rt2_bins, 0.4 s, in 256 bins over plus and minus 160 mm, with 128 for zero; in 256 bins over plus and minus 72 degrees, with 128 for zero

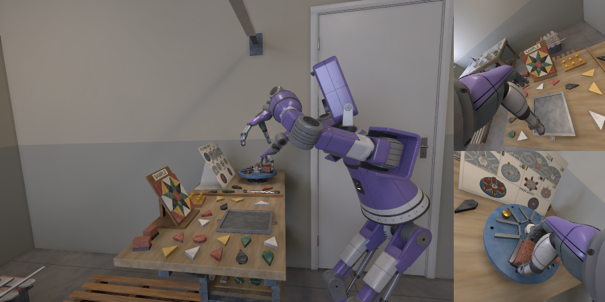R 272 -635 97, 0 0 -100, 64 -77 0, 54, tips 15 7 124, 24 75 125, 6 76 125, -10 43 55. L 478 -79 343, 0 0 -100, -100 0 0, 96, tips 15 12 123, 21 -106 124, 4 -106 125, -13 -107 122. Base. Camera 762 1050 480, -13 -98 -15, -99 14 -5

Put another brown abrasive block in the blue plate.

0 132 123 129 128 128 128 152 128 128 128 128 128 128 128 128 128 128 128 128 128 128 128 128 128 128 0 128 128 128 128 128 128 128 128 128 128 128 128 128 128 128
